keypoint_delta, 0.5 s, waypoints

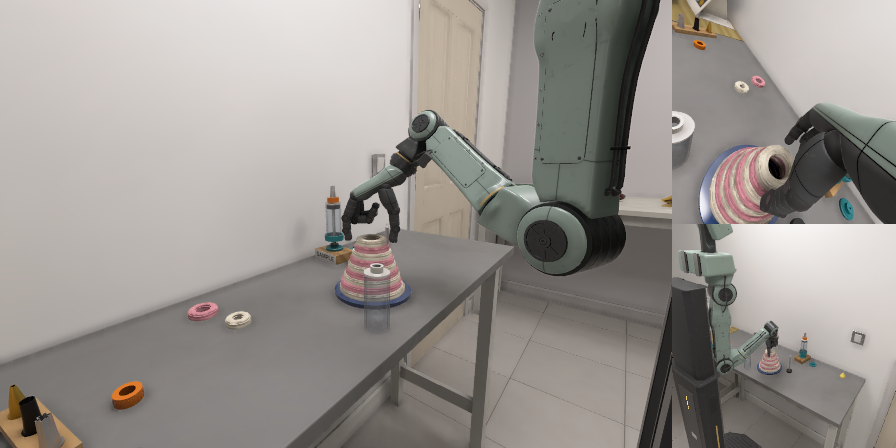R 74 185 710, -2 100 0, -98 -2 21, 57, tips 19 4 149, 20 108 150, 8 52 89, -13 48 79. Camera 329, -1 22 98, 100 3 0

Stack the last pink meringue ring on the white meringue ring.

R490466497494501501504501502t500500500i500500500m500500500r500500500
